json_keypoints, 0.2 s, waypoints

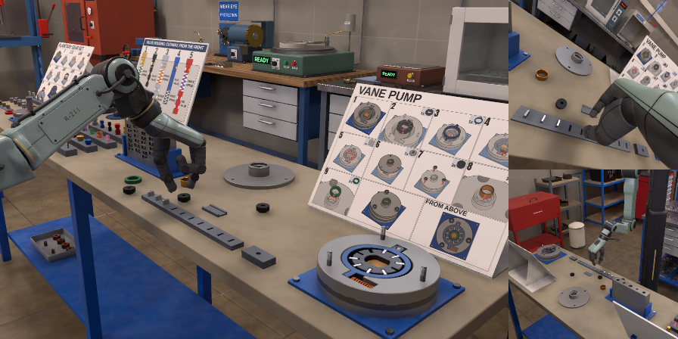R 320 383 76, 1 0 -100, 82 58 0, 9, tips 20 36 149, 21 77 150, 8 52 90, -13 49 80. Base. Camera 622 -575 430, -14 94 -31, 99 15 0
{"arm": {"points": [318.9, 382.9, 196.3, 307.6, 374.0, 76.3, 331.7, 391.0, 76.3], "thumb": [19.5, 35.8, 148.6], "index": [20.6, 76.6, 150.3], "middle": [8.2, 52.1, 89.6], "ring": [-13.3, 48.6, 79.8]}, "base": [0.0, 0.0, 0.000]}

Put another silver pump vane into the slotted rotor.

{"arm": {"points": [290.4, 403.0, 181.0, 279.3, 393.3, 61.0, 300.6, 413.8, 61.0], "thumb": [19.3, 35.7, 148.7], "index": [20.6, 77.1, 150.3], "middle": [8.1, 52.1, 89.8], "ring": [-13.3, 48.6, 79.2]}}
